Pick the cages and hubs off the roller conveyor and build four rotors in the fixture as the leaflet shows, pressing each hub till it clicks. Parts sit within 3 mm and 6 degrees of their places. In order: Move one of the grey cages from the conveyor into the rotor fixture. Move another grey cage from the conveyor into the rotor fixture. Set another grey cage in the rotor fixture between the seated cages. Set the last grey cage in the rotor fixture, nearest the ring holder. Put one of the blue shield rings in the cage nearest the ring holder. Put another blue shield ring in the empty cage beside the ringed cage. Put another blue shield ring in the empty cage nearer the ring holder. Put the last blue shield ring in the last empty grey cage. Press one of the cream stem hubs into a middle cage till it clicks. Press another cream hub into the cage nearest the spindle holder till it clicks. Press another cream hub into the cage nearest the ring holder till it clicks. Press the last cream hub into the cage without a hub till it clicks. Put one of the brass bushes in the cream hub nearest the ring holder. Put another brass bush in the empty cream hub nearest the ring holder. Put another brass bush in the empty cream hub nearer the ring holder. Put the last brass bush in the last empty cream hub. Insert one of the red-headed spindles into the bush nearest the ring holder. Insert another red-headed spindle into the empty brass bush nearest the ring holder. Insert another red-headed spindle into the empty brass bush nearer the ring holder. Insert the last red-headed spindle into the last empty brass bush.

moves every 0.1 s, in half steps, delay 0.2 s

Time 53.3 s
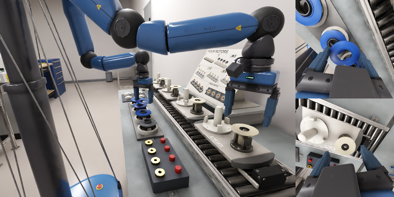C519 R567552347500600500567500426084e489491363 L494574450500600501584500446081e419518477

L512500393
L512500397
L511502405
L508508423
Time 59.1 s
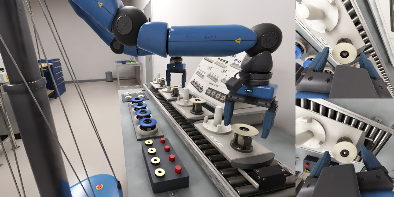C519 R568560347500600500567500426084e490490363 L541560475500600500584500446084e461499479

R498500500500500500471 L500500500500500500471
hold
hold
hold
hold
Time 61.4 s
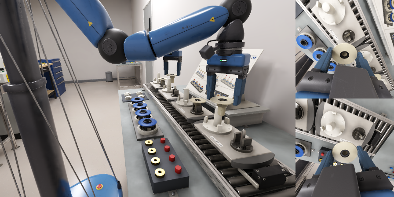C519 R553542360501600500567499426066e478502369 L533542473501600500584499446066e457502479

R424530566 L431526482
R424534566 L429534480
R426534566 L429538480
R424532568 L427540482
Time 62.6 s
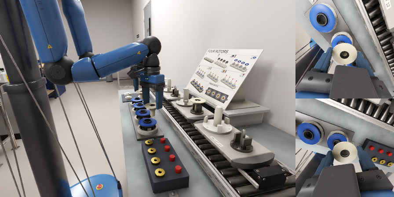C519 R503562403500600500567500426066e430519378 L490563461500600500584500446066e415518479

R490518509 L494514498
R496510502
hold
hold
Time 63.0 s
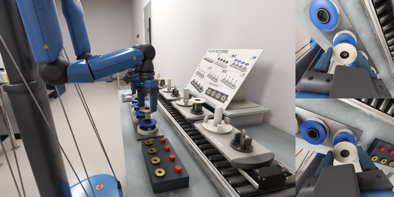C519 R499567406500600500567500426066e426519377 L487567460500600500584500446066e411519480

hold
R500508502 L500508502
R500516502 L500516502
R500522500 L500524502
R500528500 L500528502
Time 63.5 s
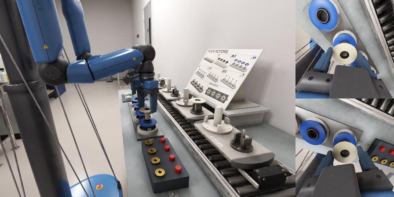C519 R499568406500600500567500426066e426519377 L488568460500600500584500446066e411519480

R500532500 L500530500
R500530500 L500530500
R500526500 L500528500
R498524500 L500524500
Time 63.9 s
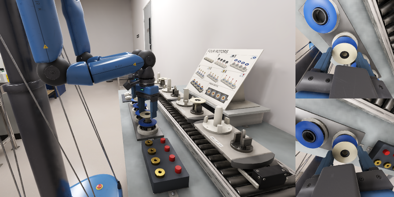C519 R499574407499600500567500426066e425519377 L488574460500600500584500446066e411519480

R500518500 L500518500
R500512500 L500512500
R500510500 L500510500
R500514500 L498514500
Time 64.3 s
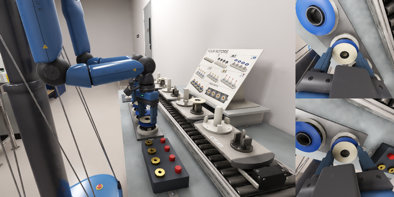C519 R499579407499600500567500426066e425519376 L488579460500600500584500446066e411519480

R500520500500500500500 L498520500
R500524500 L498524500
R500524500 L498526500
R500526500 L500526500
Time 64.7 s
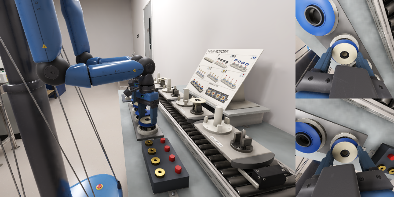C519 R499580407500600500567500426066e426519377 L488580460501600500584499446066e411518480

hold
R500520500
R500512500 L500512500
R498502500 L500504500
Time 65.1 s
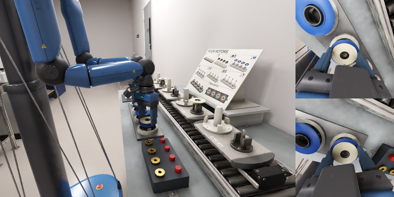C519 R499581407501600500567499425066e426519377 L488581460501600500584499446066e411519480

R498496500 L500496500
R500490500 L498490500
R500486500 L498488500
L498490500
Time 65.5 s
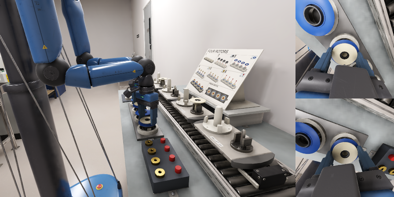C519 R499581407501600500567500426066e425519376 L488581460500600500584500446066e410519480

R498496500
hold
hold
hold
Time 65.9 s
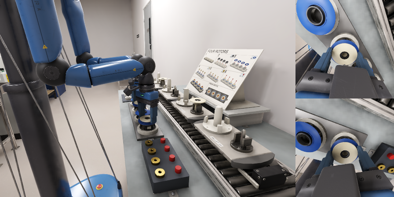C519 R499579407500600500567500426066e425519376 L488579460500600500584500446066e410519480

hold
hold
R498502498 L500504500
R498506498 L500508502
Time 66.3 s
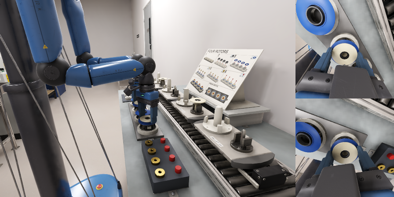C519 R499579407500600500567500426066e425519376 L488579460500600500584500446066e410519480

R500506500 L500508502
R500506500500500500510 L500506500500500500510
R498502500500500500509 L500502500500500500509
R498500500
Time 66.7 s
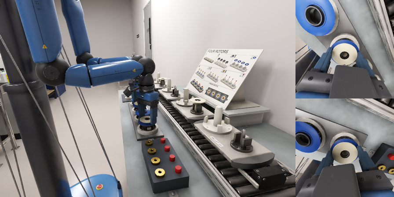C519 R499580407500600500567500426066e425519376 L488581461500600500584500446066e410519480

hold
hold
hold
hold
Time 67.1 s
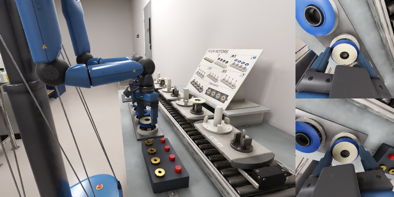C519 R499581407500600500567500426075e425519376 L488581461500600500584500446075e411519480

hold
R500492500 L500488500
R500482500500500500509 L500472502500500500509
R502470500 L509454516
R508458502 L518442533
R526446503 L529446556
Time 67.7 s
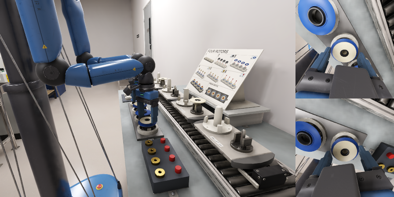C519 R499578407500600500567500426075e425519376 L488577461500600500584500446075e410519480

R542444502 L540456576
R556448505 L545464586
R562452505 L547466588502502500500
R564454504 L545468588
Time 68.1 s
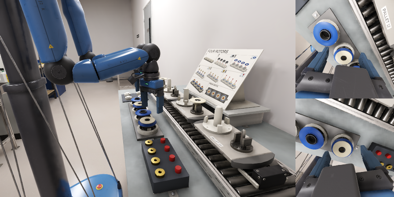C519 R506566407500600500567500426084e430519378 L495565475500600499584500446084e415518481

R566456504 L543468586
R568460504 L543466586
R568462504 L545466586
R570468504 L545470586
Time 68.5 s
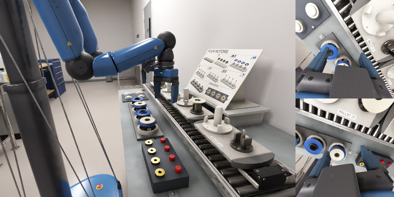C519 R521556408500600500567500426084e445517383 L505558495500600500584500445084e426516484

R574476506 L547472588
R574486506 L547476590
R572494504 L545482590
R564498504 L543490586
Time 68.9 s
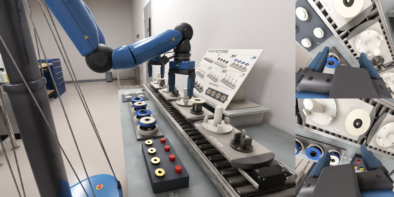C519 R537550410500600500567500426084e461511387 L515551515500600500584500445084e439511492

R552500503 L540496578
R540504502 L534500564
R532506502 L525504551
R518508501 L514508529
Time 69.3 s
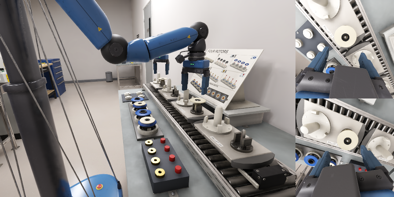C519 R550550411500600500567500426084e473504390 L524550533499600500584500445084e451504501

R508506500 L507510514
hold
R500500500
L498500500
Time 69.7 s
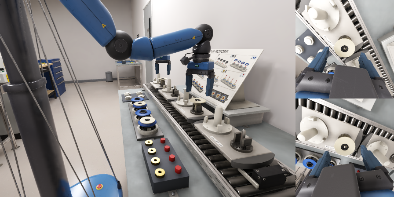C519 R554552411500600500567500426084e477501390 L527552539500600500584500445084e455499506

R498500500
L500500500
hold
R500502500 L500502500
R500508500 L500508500
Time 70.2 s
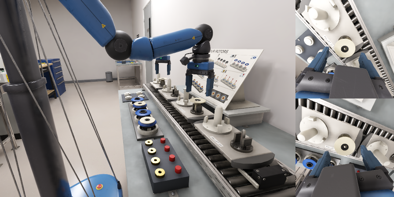C519 R554552411500600500567500426084e477501390 L527552539500600500584500445084e455499506

R500516500 L500516500
R500526500 L500526498
R500530500 L500528498
R498526500 L500526500
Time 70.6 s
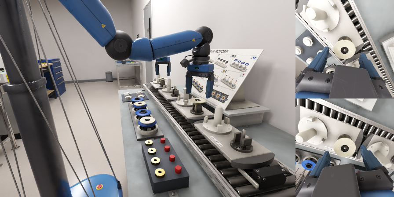C519 R554555411500600500567500426084e477501390 L527555539500600500584500445084e455499506

R498518500 L500518500
R500512500 L498510500
L498506500
R500500500
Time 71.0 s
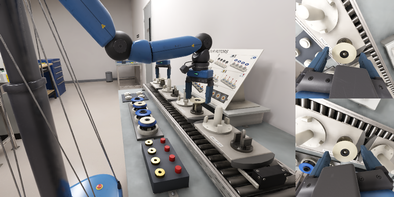C519 R554560411500600500567500426084e477501390 L528560539500600500584500445084e455499506

hold
R498500500500500500471 L500498500500500500471
hold
hold
hold
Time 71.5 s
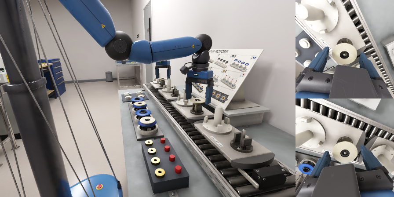C519 R554560411500600500567500426084e477501390 L527560539500600500584500445084e455499506

hold
hold
hold
hold
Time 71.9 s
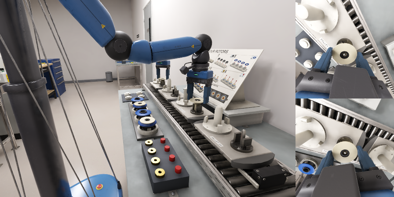C519 R554560411500600500567500426066e477501390 L527560539500600500584500445066e455499506

R500486500500500500490 L500486500
R500470500 L500470500
R500450500 L500450500
R498436500 L498434498
R498440500 L496438498
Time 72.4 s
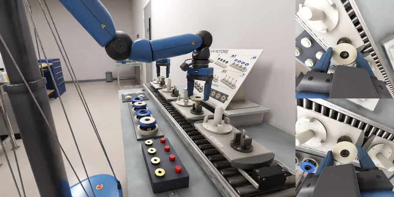C519 R554556411500600500567500426066e477501390 L528556539500600500584500445066e455499506

R494452502 L492454492
R474466509 L479468475
R451482519 L462482456
R429496526 L447498441
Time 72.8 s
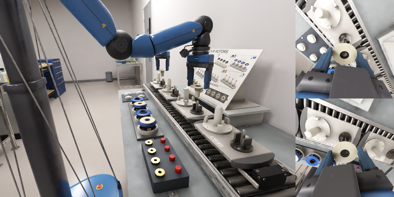C519 R553545411500600500567500426066e478501391 L527544538500600500584500445066e455499505

R417506529 L436510431
R412520531 L432524426
R408532533 L432534424498500500500
R410540535 L434538426
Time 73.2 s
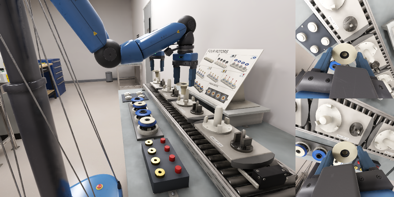C519 R537544417501600500567500426066e467507391 L514544524500600501584500445066e445508498

R410542535 L434540426
R410542535 L434542426
R412542533 L434540426
R416542531 L436540429
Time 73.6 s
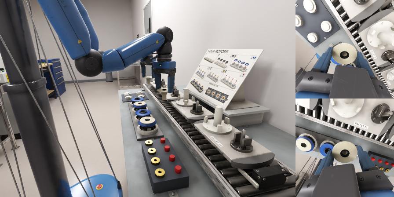C519 R519551424500600500567499426066e450514389 L501552509500600500584500445066e427516489

R421540528 L440540435
R437538523 L453536447498498500500
R455534519 L466534462
R475528511 L481528477
